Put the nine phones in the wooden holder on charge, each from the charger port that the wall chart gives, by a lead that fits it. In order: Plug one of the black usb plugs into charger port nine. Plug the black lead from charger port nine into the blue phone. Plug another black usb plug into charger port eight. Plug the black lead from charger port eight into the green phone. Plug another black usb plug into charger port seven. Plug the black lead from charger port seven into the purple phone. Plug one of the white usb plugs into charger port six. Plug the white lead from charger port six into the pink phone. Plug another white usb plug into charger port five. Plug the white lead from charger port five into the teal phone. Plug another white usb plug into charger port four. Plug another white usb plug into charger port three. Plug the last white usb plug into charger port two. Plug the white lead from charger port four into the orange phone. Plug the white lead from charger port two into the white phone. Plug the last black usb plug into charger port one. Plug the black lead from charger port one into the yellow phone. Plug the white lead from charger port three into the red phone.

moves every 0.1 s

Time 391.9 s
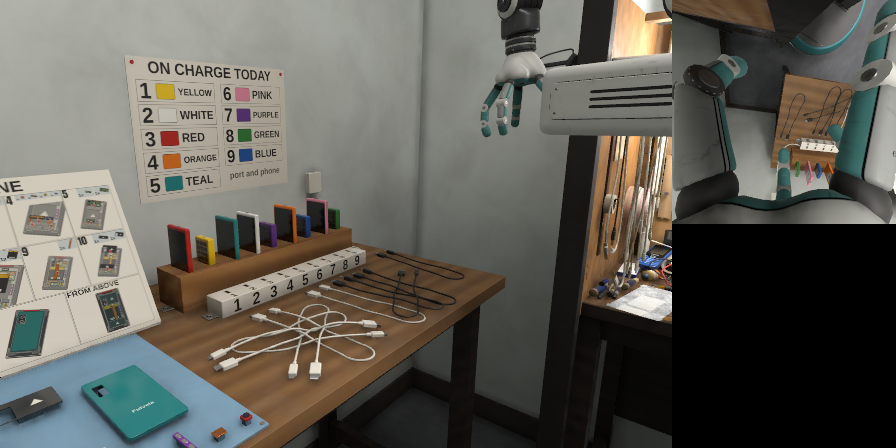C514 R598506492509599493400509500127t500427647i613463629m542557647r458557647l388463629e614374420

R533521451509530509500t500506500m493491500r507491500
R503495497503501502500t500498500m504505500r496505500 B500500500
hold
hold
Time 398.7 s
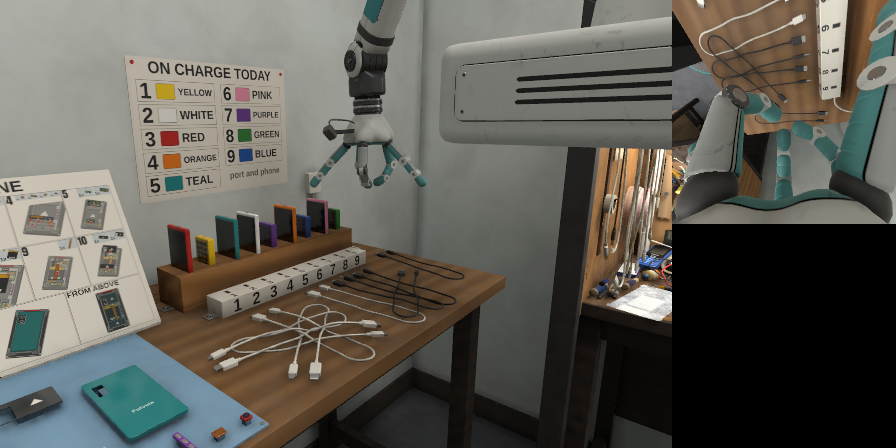C514 R517536485504600499539499592020t500482633i613464629m511515633r489515633l387464629e545398424

R513513538503532500500
R512514539504532500500
R512514539504532500500
R512515539504531501500
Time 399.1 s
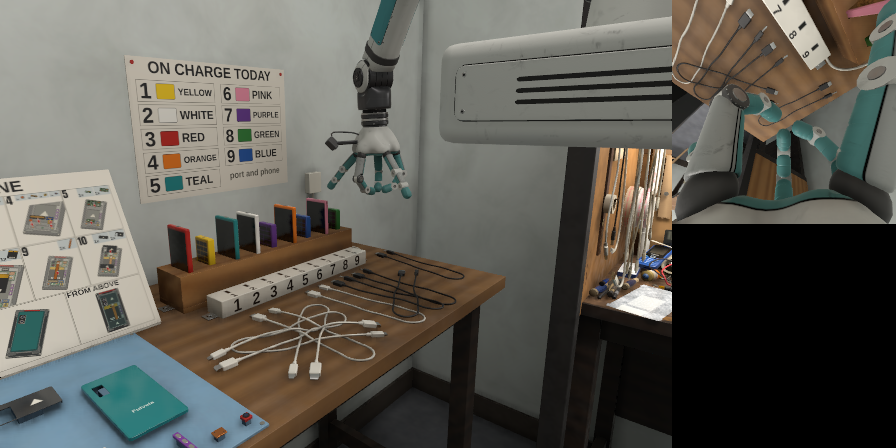C514 R522542502504600501577496564020t500482633i613464629m511515633r489515633l387464629e546408434

R512518538504531501500
R512522536504531501500
R510531531503528500500
R508539526503523500500
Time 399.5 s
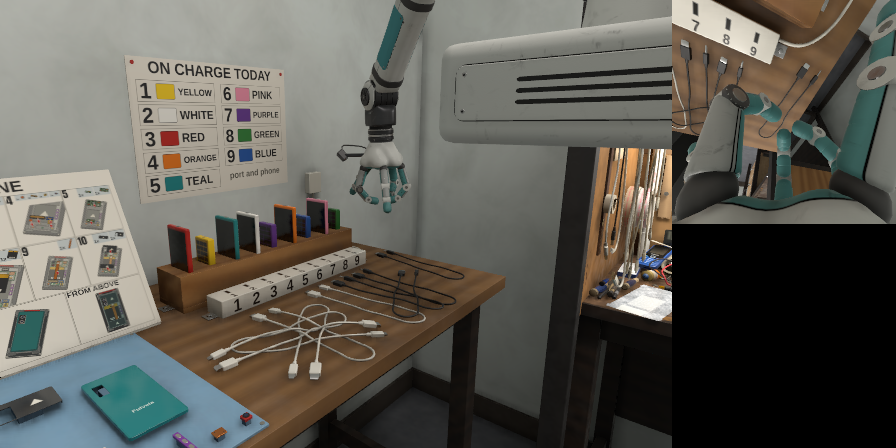C514 R527552518505600503597495523020t500482633i613464629m511515633r489515633l387464629e548422444

R505541519502513500500
R504535513
R502521506
hold
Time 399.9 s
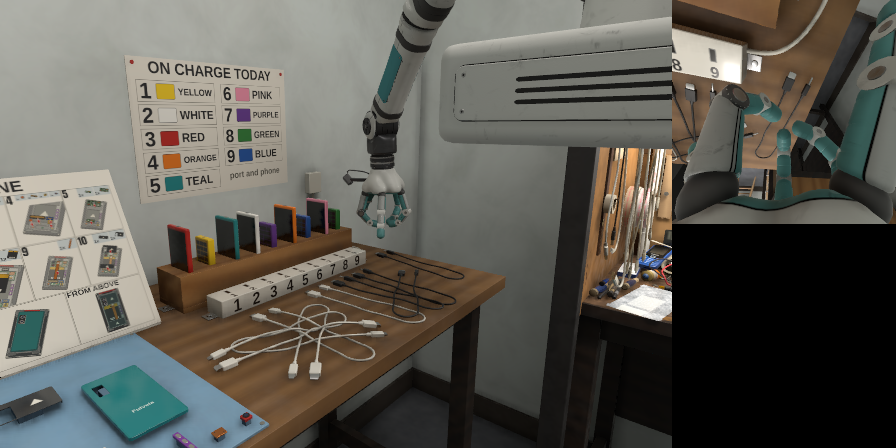C514 R529567525505600504599494512020t500482633i613464629m511515633r489515633l387464629e548437449

R500499499501500501500
hold
hold
hold
hold
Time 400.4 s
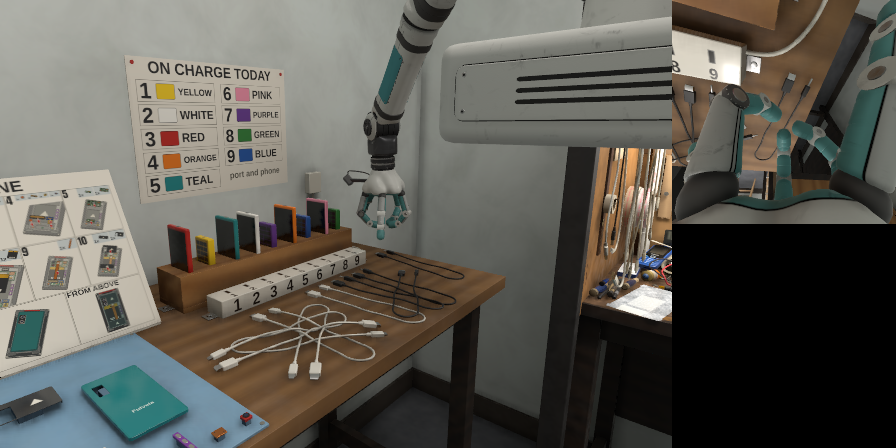C514 R529567525505600504599495512020t500482633i613464629m511515633r489515633l387464629e548437449

hold
R500499498
R500498497
hold
hold
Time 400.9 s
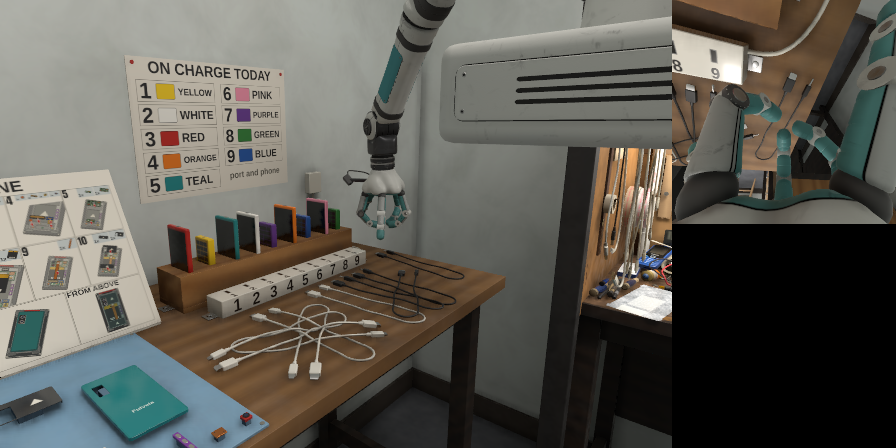C514 R529567524505600504599495512020t500482633i613464629m511515633r489515633l387464629e548436449

R500499499
hold
R501501499
R504510498
R507520497
R508525497501501500500
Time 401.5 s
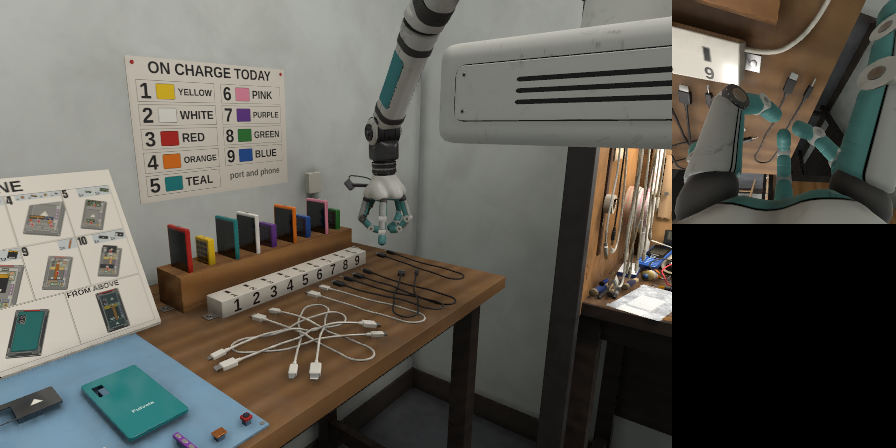C514 R530572524505600504599495512020t500482633i613464629m511515633r489515633l387464629e549439450

R508525498501501500500
R505525498
R502524498
R500520499
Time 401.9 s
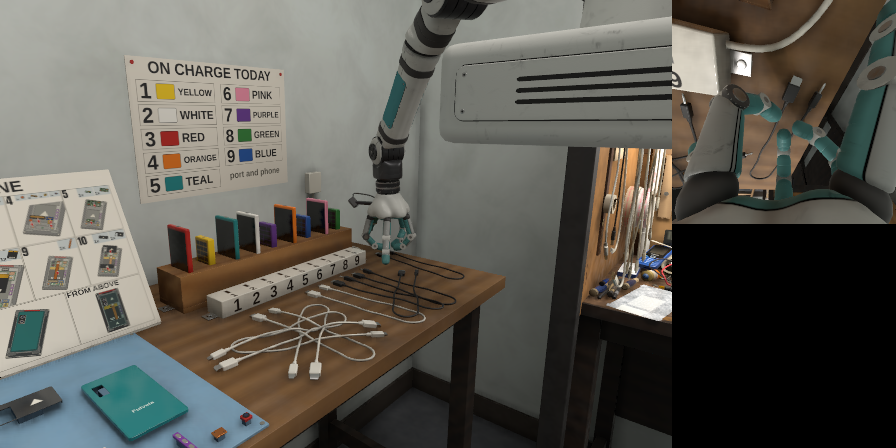C514 R532583523505600505599495511020t500482633i613464629m511515633r489515633l387464629e549447451

R500516499
R500511499
R501508498
hold
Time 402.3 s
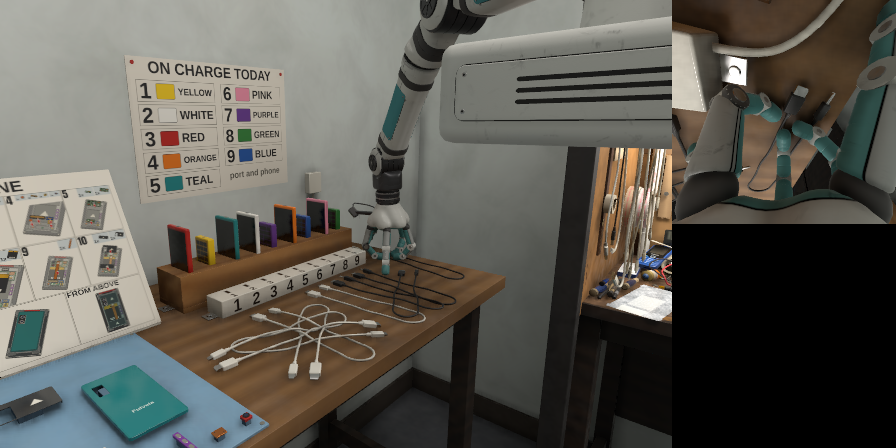C514 R532588523505600505599495511020t500482633i613464629m511515633r489514632l387463628e549452452

hold
Rt500502500m499499500r501500501l501500501
R500502499t500505500m497496500r500501501
hold
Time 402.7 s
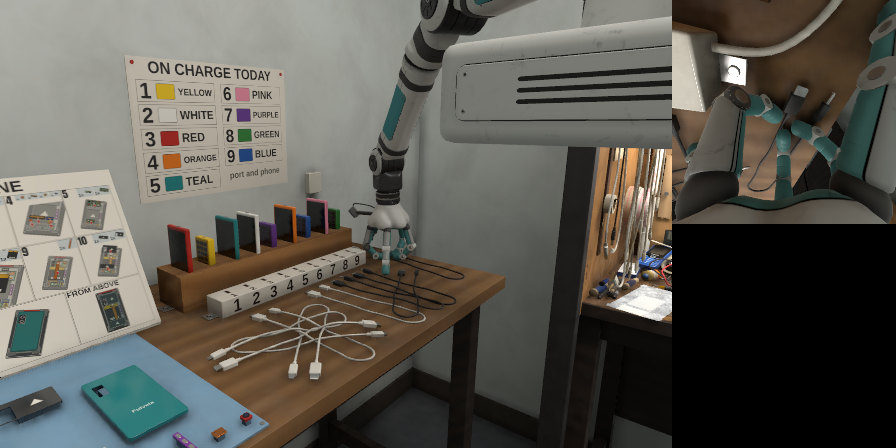C514 R532588523505600504599495511017t500485632i613464629m509513633r489514631l386463628e549453452

Rt500505500m497496500
Rt500505500m497496499
Rt500505500m497496499r500501501
Rt500505500m497496500
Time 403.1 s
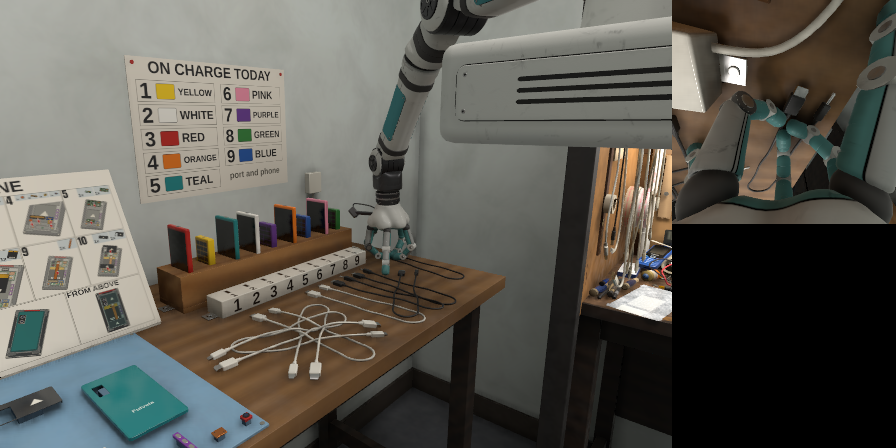C514 R532588523505600504599495511009t500491632i613464629m506508632r489514631l386463628e549453452

Rt500505500m497496500
Rt500505500m497496501
Rt500505500m496495501r500501501
Rt500500499m496494500
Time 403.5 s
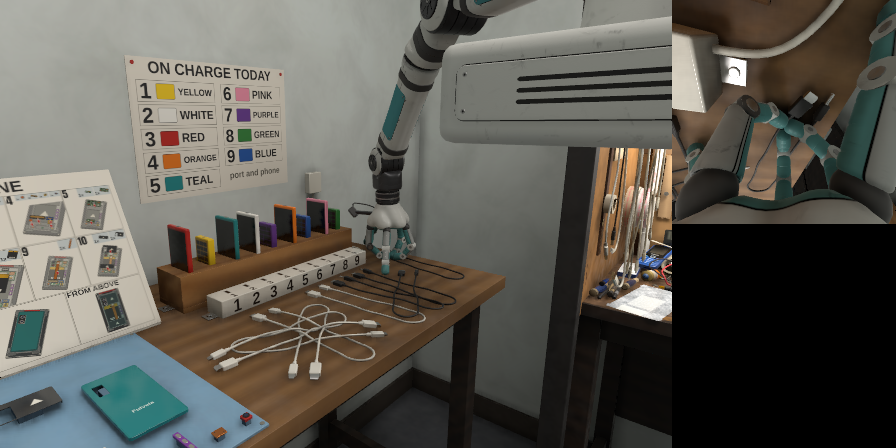C514 R532588523505600505599495511006t500494634i613464629m504507635r489515632l386463628e549453452

Rt500504496i499500501m497495496r502498499l502500502
Rt500511490i495501504m494491491r505493495l505502505
Rt500517485i494502505m491487486r508489491l506502505
Rt500517484i494502505m490486485r508489491l507502506
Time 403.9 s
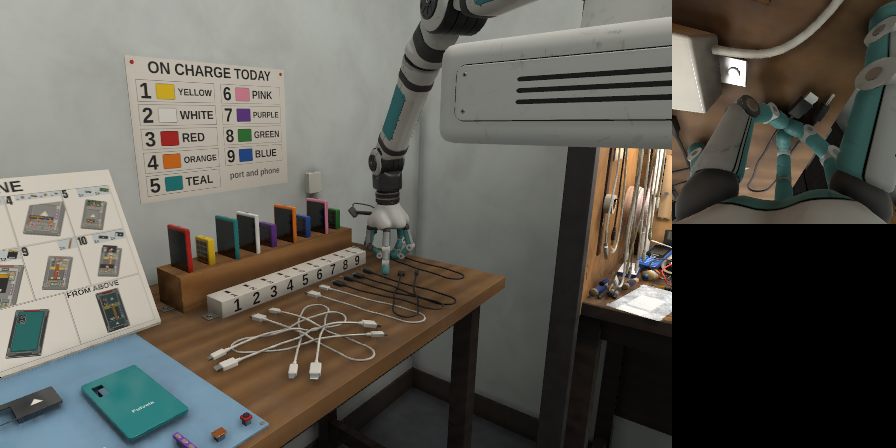C514 R532588523505600504599495511002t500495633i608465633m504506634r491511630l387464629e549453452

Ri494502505l507502506
Rt500516484i494502505r507492493l506502505
Ri494502504m489485486
Rt500516484i494502504m489484486
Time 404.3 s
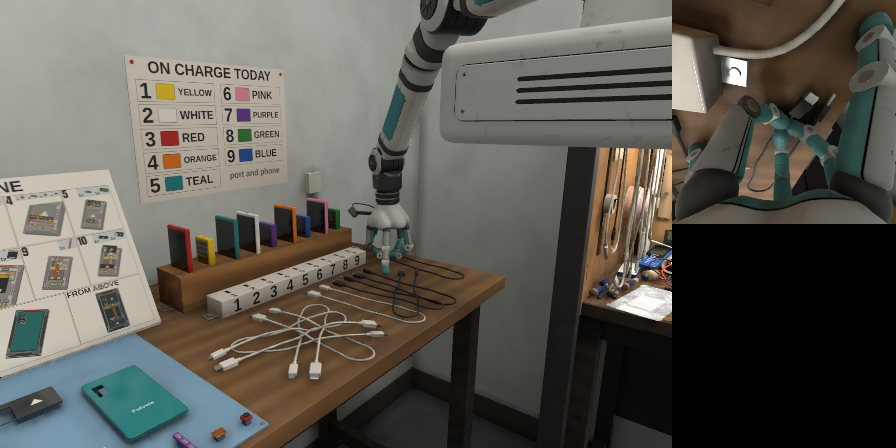C514 R532588523504600504599495511000t500495633i604467637m504507634r492505627l387464629e549453452

R501501498i494502504
R501496498i494502504
R501488498t500517484i493502504m489483486l506501505
R501477499i493502504l506501505
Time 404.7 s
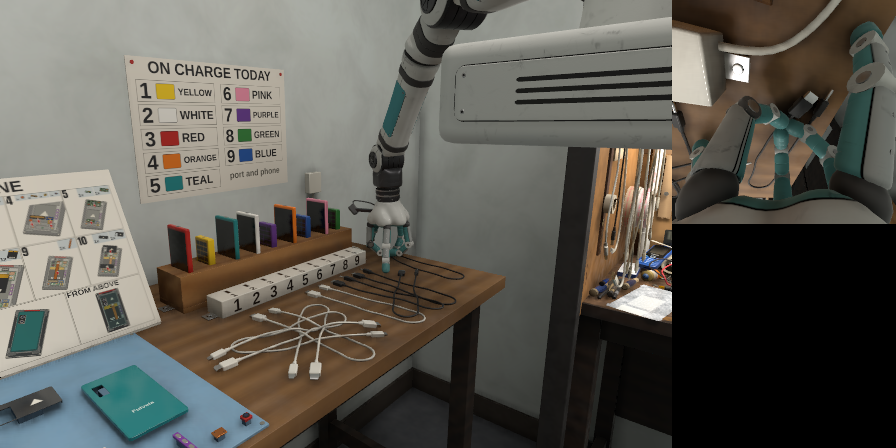C514 R532585523505600505599495511000t500496634i597469641m504507635r492505627l392465633e549450452

R501468500t500514487i493502504m490485489r505499498l506502505
R501465499t500510490i493502504m492488492r503502500l506502505
R500467499t500509491i494502503m493489493r502503501l506502504
R500478499t500510491i495502502l506502504
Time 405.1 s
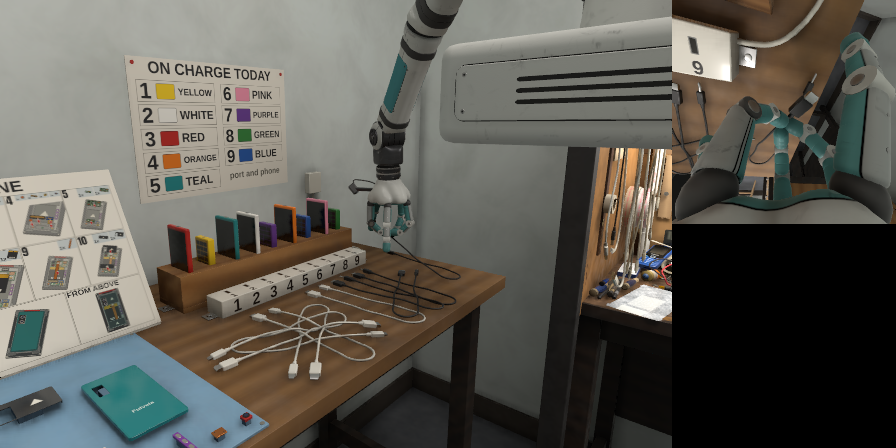C514 R532572523505600505599495511000t500495635i590471645m504507636r491506628l399467639e550439450

Rl507502504
Ri499500501r503502500l507502504
Rl507502504
Rl507502504
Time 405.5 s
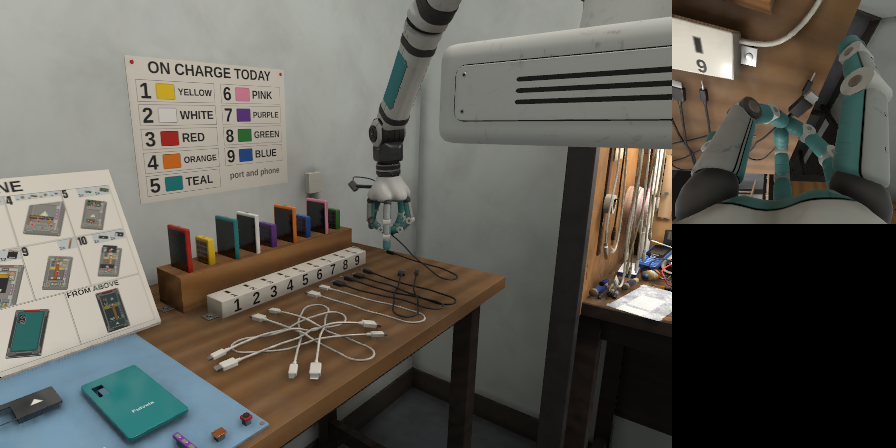C514 R532571523505600505599495511000t500495635i589471645m504506636r491506629l406470643e550437450

Ri498501500r507497500l505502502
Ri499500500r501505505l505502502
Ri499501500r500506505l515505506
Ri497501500r499508506l515505505
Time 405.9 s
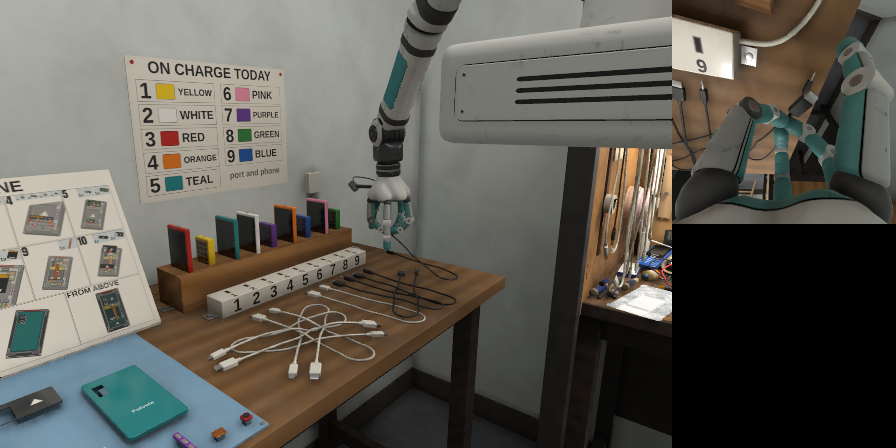C514 R532571523505600505599495511001t500495635i587472646m504506637r490509633l416473647e550437450

Rr500506505l515505505
Ri497501500r499504504l515505504
Ri495501501r499503504l516505503
Rr498503504l516505502
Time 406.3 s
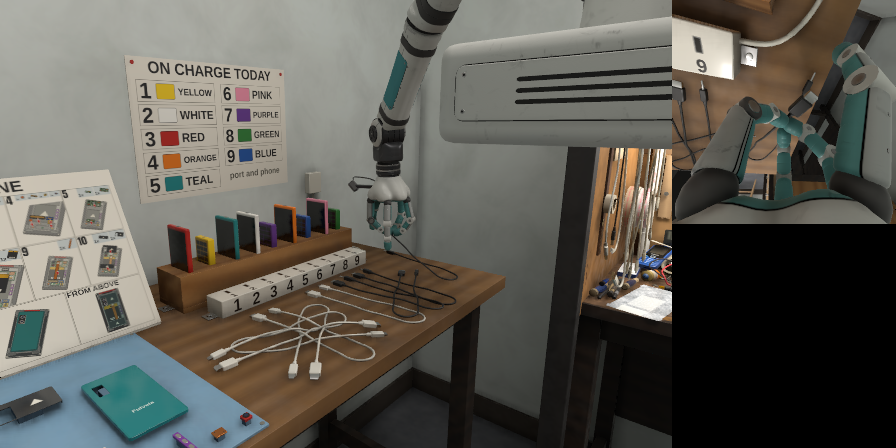C514 R532571523505600505599495511004t500495635i582473646m504506637r490514638l435479652e550437450

Rl515505502
Rr498502503l513504501
Rr498503503l511503501
Rr498503503l511504501
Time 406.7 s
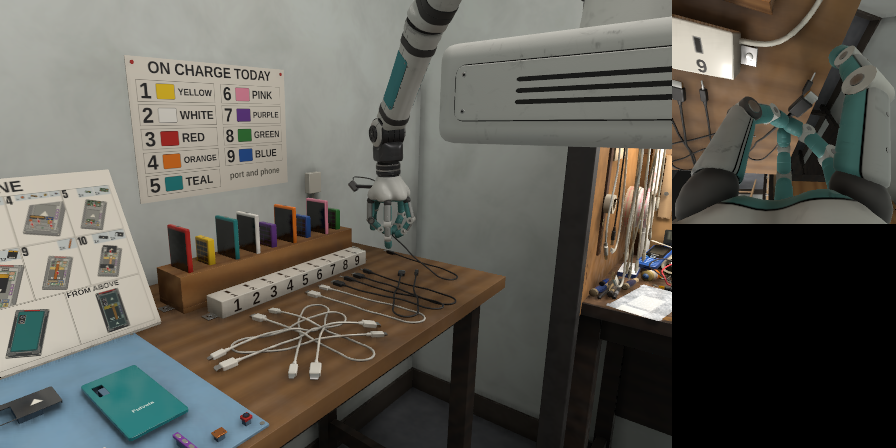C514 R532571523505600505599495511006t500495635i580474647m504506637r487517642l450484654e550437450

Rr498503503l511503500
Rr498503503l511504500
Rr504495500l511504499
Rr504495500l511504499
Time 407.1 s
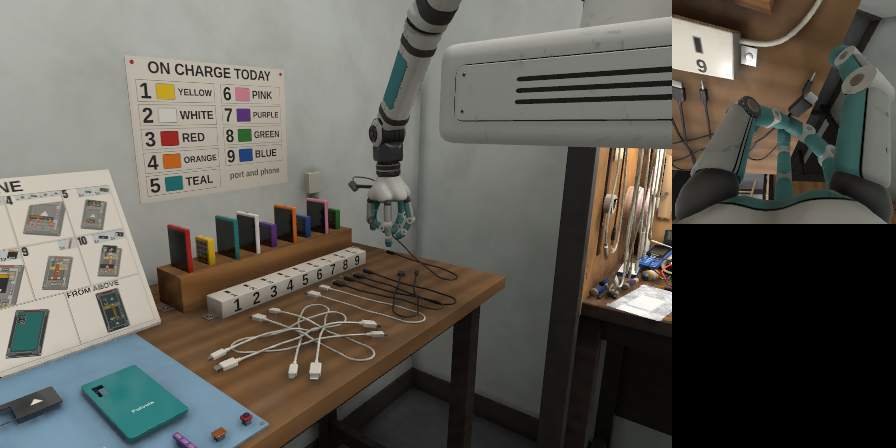C514 R532571523505600505599495511006t500496635i580474647m503506637r487518644l462488654e550437450

Rr504495500l511503499
Rr504495500l510503499
Rr504495500l510503498
Rr504495500l511503498
